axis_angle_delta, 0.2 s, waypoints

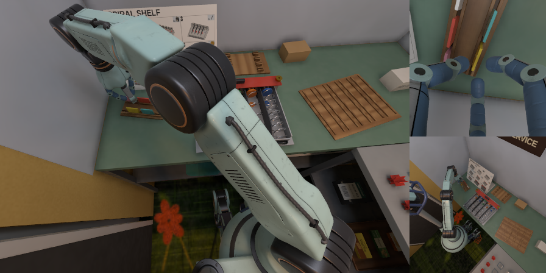R 455 450 122, 5 -4 -100, -93 38 -6, 23, tips 0 -20 147, 17 10 146, -17 10 146. Base. Camera 39 205 602, 42 -4 -90, -9 -100 0

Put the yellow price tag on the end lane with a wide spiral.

position: -0.4 3.6 -4.1; rotation: 0.05 0.00 1.00 10.0; thumb: 0.0 0.1 -0.1; index: 0.0 0.0 0.0; middle: 0.0 0.0 -0.1
base: 0.0 0.0 0.0
